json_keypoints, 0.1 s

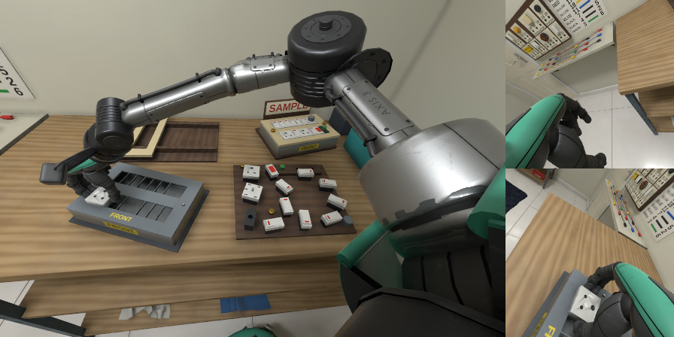R 544 43 59, -1 2 -100, 75 67 1, 49, tips 16 15 125, 24 78 126, 6 78 125, -10 43 56, -22 42 51. L 422 520 195, 0 0 -100, -100 0 0, 33, tips 15 -13 124, 15 -80 126, 6 -43 74, -10 -40 66, -21 -39 60. Base. Head -35 37. Camera 133 -50 434, 56 -46 -68, -57 -82 8
{"right": {"points": [545.0, 40.4, 179.3, 518.8, 19.7, 59.0, 569.9, 65.5, 59.6], "thumb": [15.7, 14.5, 124.5], "index": [23.9, 78.1, 125.6], "middle": [6.3, 78.0, 124.9], "ring": [-9.9, 43.2, 55.7], "little": [-21.8, 42.2, 51.0]}, "left": {"points": [421.7, 520.7, 314.7, 395.4, 520.4, 194.6, 448.9, 520.3, 194.8], "thumb": [15.3, -13.4, 124.2], "index": [15.0, -80.3, 125.5], "middle": [6.0, -43.4, 74.1], "ring": [-9.7, -40.4, 66.1], "little": [-21.3, -39.1, 59.6]}, "base": [0.0, 0.0, 0.000], "head": [-0.617, 0.641]}

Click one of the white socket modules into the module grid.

{"right": {"points": [545.3, 40.6, 179.0, 515.8, 16.9, 58.7, 573.5, 68.5, 59.3], "thumb": [15.8, 11.0, 124.5], "index": [23.9, 82.8, 125.6], "middle": [6.3, 84.2, 125.9], "ring": [-9.9, 41.0, 61.5], "little": [-21.3, 40.5, 55.1]}, "left": {"points": [421.9, 520.7, 314.6, 395.3, 520.4, 194.6, 449.3, 520.3, 194.7], "thumb": [15.3, -12.9, 124.2], "index": [14.9, -81.1, 125.2], "middle": [6.0, -43.6, 74.6], "ring": [-9.7, -40.4, 66.7], "little": [-21.1, -39.0, 60.1]}, "base": [-0.2, 0.0, 0.000]}
